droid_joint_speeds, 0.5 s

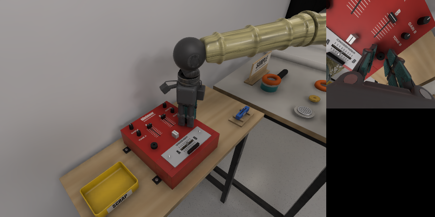R joints 121 48 74 122 -69 -86 -151, 594 -150 92, 0 0 -100, 64 -77 0, 30. Torso joints 411. Camera 208 162 564, 66 -37 -65, -54 -84 -6

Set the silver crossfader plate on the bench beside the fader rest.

[0.10, -0.02, -0.01, 0.02, 0.09, -0.01, 0.56, 0.83, 0.003]
